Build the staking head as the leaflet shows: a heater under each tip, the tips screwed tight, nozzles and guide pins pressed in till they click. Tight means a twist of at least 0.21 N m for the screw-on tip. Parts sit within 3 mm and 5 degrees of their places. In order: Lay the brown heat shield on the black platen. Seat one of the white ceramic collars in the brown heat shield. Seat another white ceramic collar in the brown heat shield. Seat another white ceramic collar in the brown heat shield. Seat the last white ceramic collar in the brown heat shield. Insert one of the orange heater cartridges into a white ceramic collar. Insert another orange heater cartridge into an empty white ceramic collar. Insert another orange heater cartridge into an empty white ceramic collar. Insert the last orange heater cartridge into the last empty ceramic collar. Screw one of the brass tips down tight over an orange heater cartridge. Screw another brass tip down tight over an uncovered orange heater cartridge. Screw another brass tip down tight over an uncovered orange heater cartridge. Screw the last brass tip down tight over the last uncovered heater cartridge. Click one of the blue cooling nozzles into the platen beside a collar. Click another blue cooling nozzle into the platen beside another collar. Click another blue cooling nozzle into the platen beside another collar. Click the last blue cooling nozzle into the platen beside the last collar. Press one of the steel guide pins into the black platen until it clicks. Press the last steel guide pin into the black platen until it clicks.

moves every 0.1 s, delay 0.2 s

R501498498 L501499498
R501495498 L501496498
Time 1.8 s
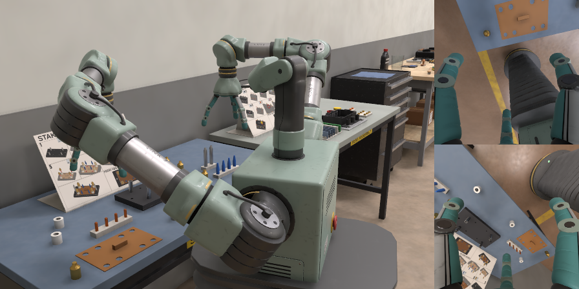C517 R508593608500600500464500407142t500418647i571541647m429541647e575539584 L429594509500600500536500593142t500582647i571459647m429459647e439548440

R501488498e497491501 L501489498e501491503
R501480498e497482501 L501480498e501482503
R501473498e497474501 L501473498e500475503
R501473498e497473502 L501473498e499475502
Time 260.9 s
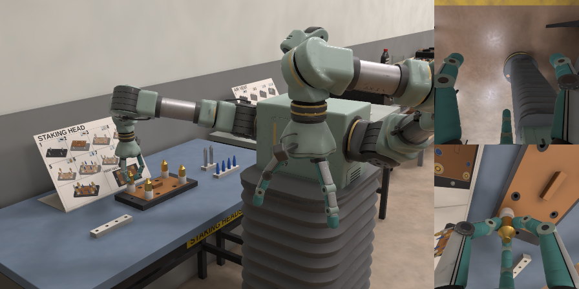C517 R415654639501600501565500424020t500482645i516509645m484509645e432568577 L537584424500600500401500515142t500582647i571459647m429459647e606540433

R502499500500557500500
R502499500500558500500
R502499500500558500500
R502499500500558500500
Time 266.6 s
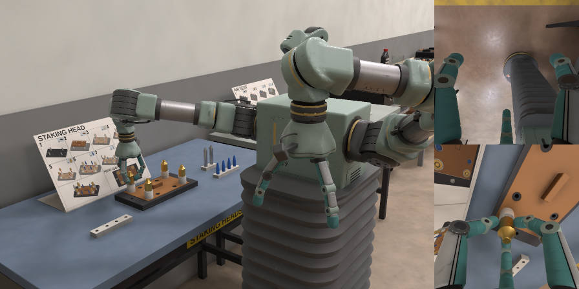C517 R415655639500600500586500450023t500480644i516511644m483509644e433567578 L537584424500600500401500515142t500582647i571459647m429459647e605540433

R501498500500431500500t500516492i479486486m522489486
R501498500500452501500
R501497500500477501500
R501498500500497500500
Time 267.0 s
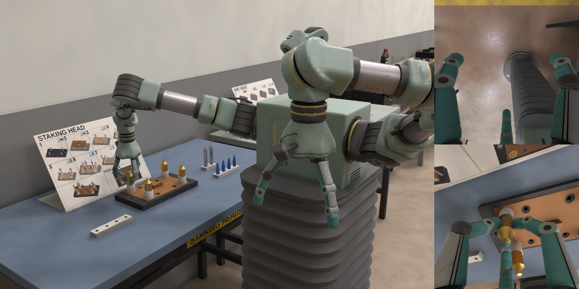C517 R415655639500600500596500527020t500481644i515510643m484508643e435558584 L537584424500600500401500515142t500582647i571459647m429459647e605540433

R501498500500510500500
R501498500500530500500
R501498500500551500500
R501498500500567500500
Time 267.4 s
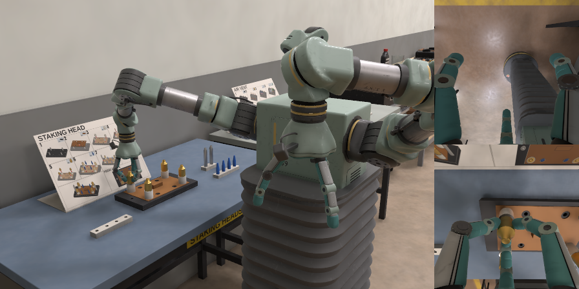C517 R415655639500600500595500532020t500481644i515510643m485509643e435558583 L537584424500600500401500515142t500582647i571459647m429459647e605540433

R501498500500574500500
R501498500500576500500
R501498501500576500500
R501498501500576500500
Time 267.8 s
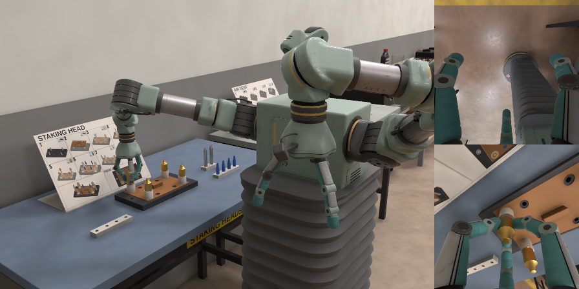C517 R415655639500600500596500471020t500481644i515510643m485509643e433565578 L537584424500600500401500515142t500582647i571459647m429459647e605540433

R501498501500576500500
R501498501500576500500i479488487m520487487
R502498501500577500500
R502498501500577500500
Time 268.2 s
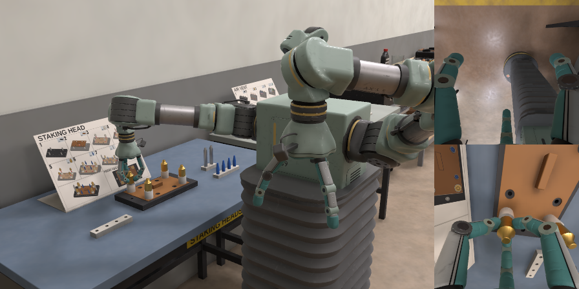C517 R415655638500600500530500405020t500481644i515509643m485509643e431579573 L537584424500600500401500515142t500582647i571459647m429459647e606540433

R502498501500577500500e500528494
R502498501500577500500
R502498501500576500500
R502498501500576500500
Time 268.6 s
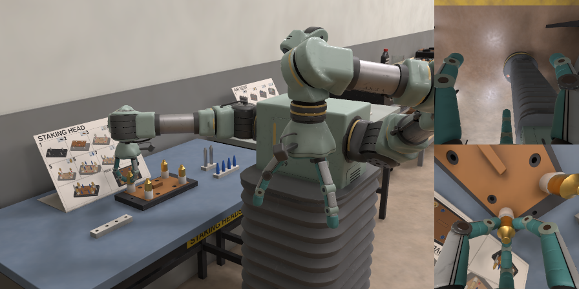C517 R415655638500600500446500416020t500481644i515510643m485508643e431588571 L537584424500600500401500515142t500582647i571459647m429459647e606540433

R503498501500576500500
R503498501500577500500
R503498500500577500500
R503498500500577500500
